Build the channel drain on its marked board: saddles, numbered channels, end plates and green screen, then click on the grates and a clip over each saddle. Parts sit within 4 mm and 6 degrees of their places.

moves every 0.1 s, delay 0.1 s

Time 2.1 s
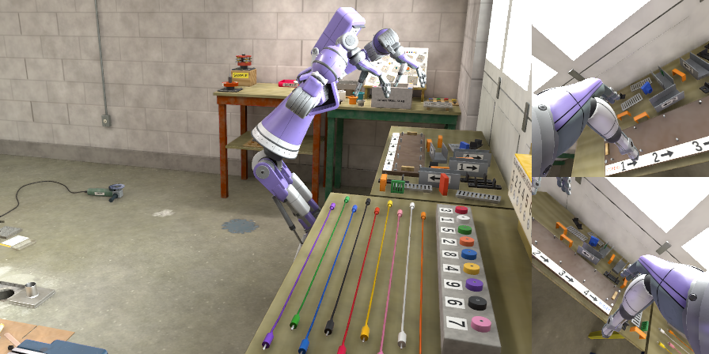C518 R605579761500600500599500485096t515488623i521606624m504606625r487607622e535585740 L660580829500600500401500515096t515512623i521394624m504394625r487393622e638548907

hold
R500501500 L500501500
Re494497501 Le501498501
R500501500e489492503 L500502500e501494502
Re485489504 Le500490502
Re484487504 Le500490502
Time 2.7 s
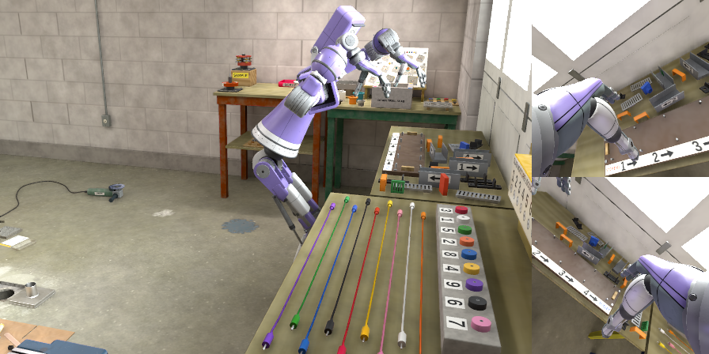C518 R605580761500600500599500485096t515488623i521606624m504606625r487607622e531582741 L660580829500600500401500515096t515512623i521394624m504394625r487393622e638546907

Re484486505 Le500489502
Re485486504 L500499500e500489502
R500500500e488488504 Le500490502
R500499500e491490503 L501499500
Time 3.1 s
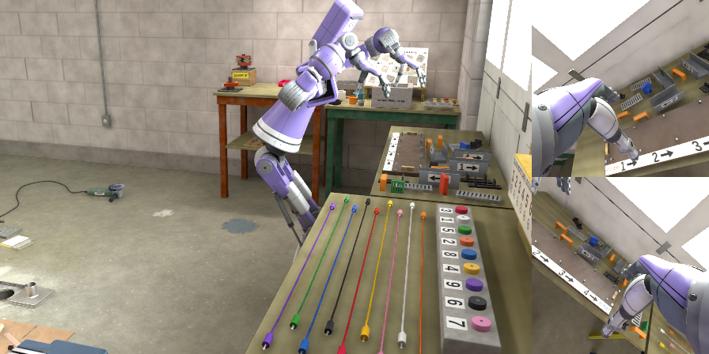C518 R605580761500600500599500485096t515488623i521606624m504606625r487607622e525577743 L660580829500600500401500515096t515512623i521394624m504394625r487393622e638541908

Re495493502 L500500500
hold
L500499500
hold
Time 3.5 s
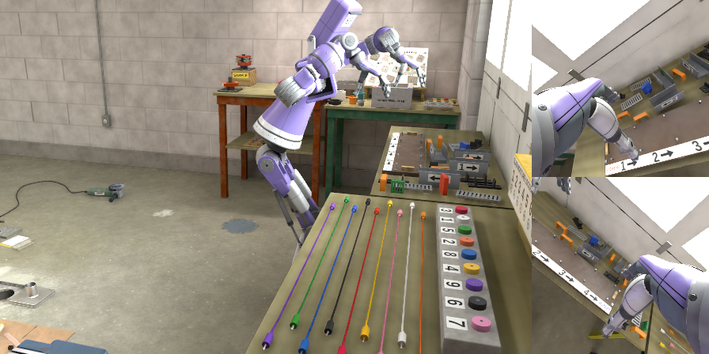C518 R605580761500600500599500485096t515488623i521606624m504606625r487607622e524575744 L660580829500600500401500515096t515512623i521394624m504394625r487393622e638540908

hold
hold
R501500499
R505501494501500499500
R511503486503500498500
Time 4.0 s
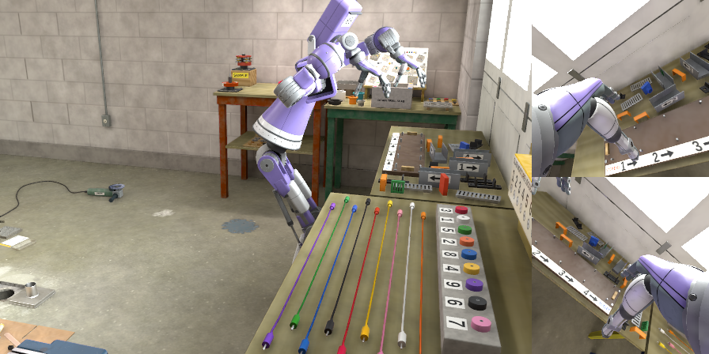C518 R605580760500600501599500485096t515488623i521606624m504606625r487607622e524575744 L660580829500600500401500515096t515512623i521394624m504394625r487393622e638540908

R518507474504501498500e503505498
R523513463504502497500e506508497
R526521453504503497500e507508497
R525530444502505498500e506509498 Le500500500
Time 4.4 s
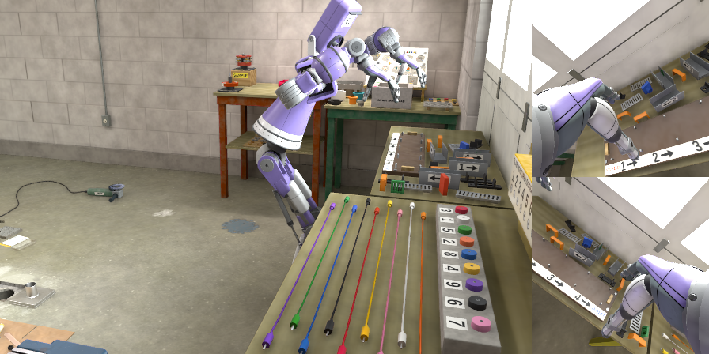C518 R614585746504600507598497483096t515488623i521606624m504606625r487607622e526577743 L660580829500600500401500515096t515512623i521394624m504394625r487393622e638540908

R520539440500506499500e507508499
R514544439498506500500e505508499 Le500499500
R507547442496506502500e506508499
R502542450494505503500e503507500
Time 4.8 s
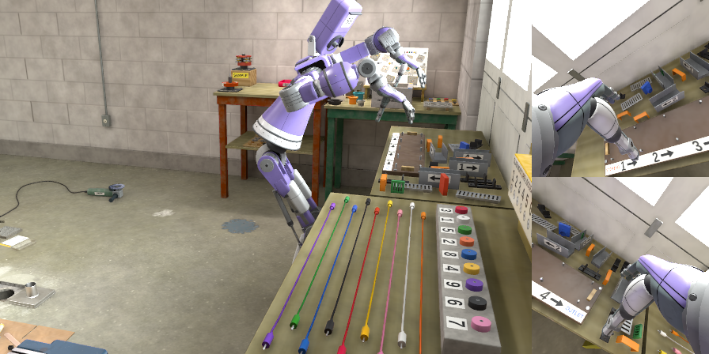C518 R621602721504600506597498475096t515488623i521606624m504606625r487607622e529580742 L660579829500600500401500515096t515512623i521394624m504394625r487393622e638540908

R497537462495504503500e502506500
R497524474496503502500e502504500
R497512488
hold
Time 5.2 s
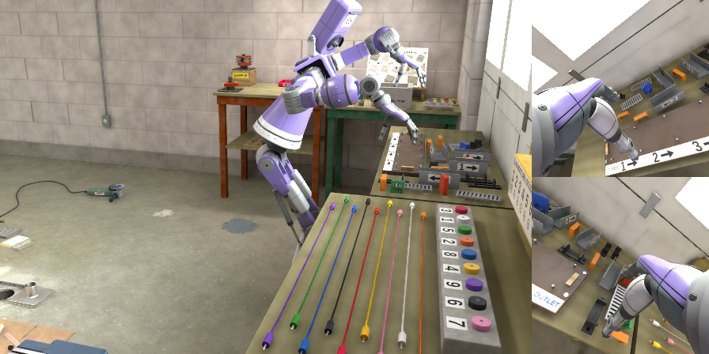C518 R620613709500600501596500471096t515488623i521606624m504606625r487607622e530582742 L660580829500600500401500515096t515512623i521394624m504394625r487393622e638540908

hold
hold
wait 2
Li501500500r500511501
Li502500500m501500500r500542494
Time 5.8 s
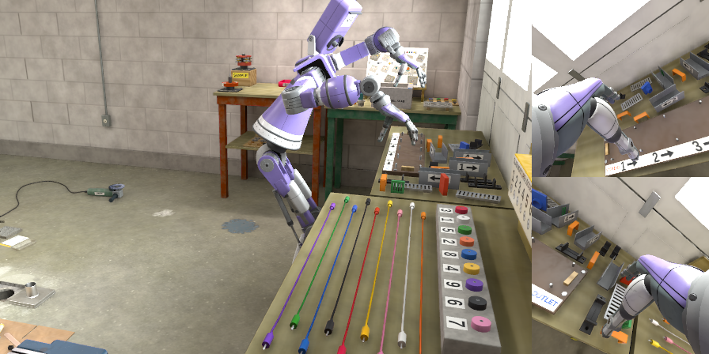C518 R620613709500600500596500471096t515488623i521606624m504606625r487607622e529582742 L660580829500600500401500515096t515512623i521394624m504394625r488395622e638540908

Li502500500m502500500r502564467
Lr503552448
Lr503524455
Li501500500r501503475
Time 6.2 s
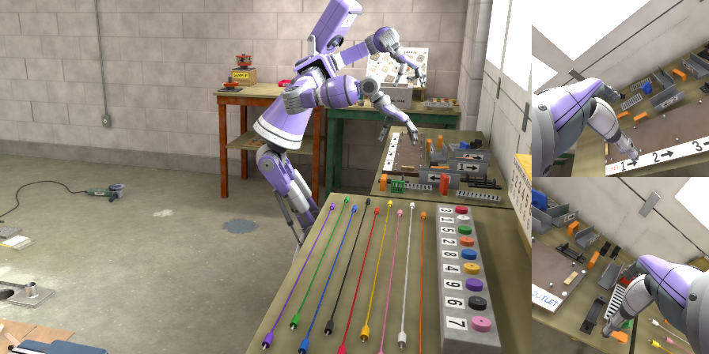C518 R620613710500600500596500471096t515488623i521606624m504606625r487607622e529582742 L660580829500600500401500515096t515512623i523394624m506394625r490460575e638540908

Lr500500492
Lr500500496
hold
Ri501500500r500489501
Ri502500500m501500500r500458494
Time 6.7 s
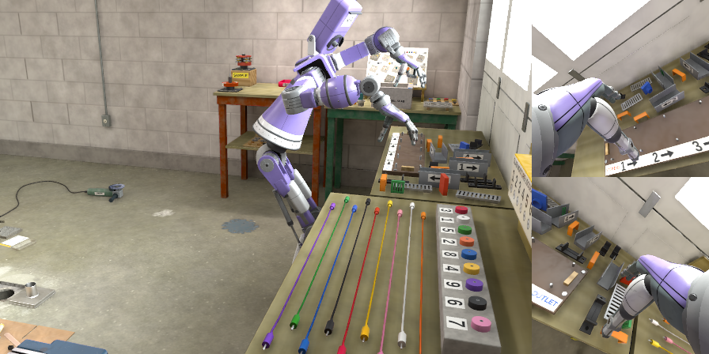C518 R619613710500600500596500471096t515488623i521606624m504606625r487606622e529582742 L660580829500600500401500515096t515512623i524395624m506394625r490460566e638540908

Rm502500500r502436467
Ri502500500m502500500r503448447
Rr502477457
Rr501496478
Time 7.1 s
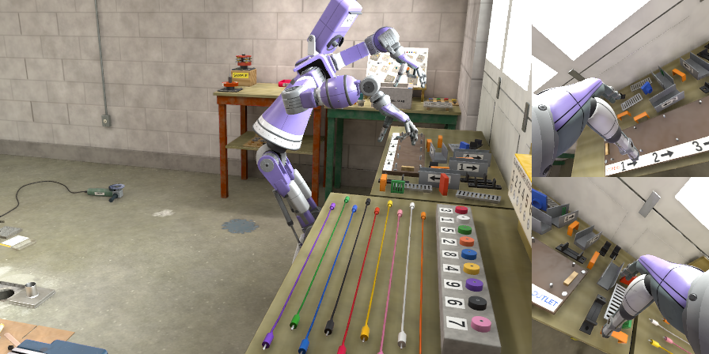C518 R620613710500600500596500471096t515488623i523605624m506606625r490540581e529582742 L660580829500600500401500515096t515512623i524395624m506394625r490460566e638540908

Rr500499493
Ri500498501r500500495
R500508499t500506501i500492501m500494500
R500520499t500510501m500489500r500501498
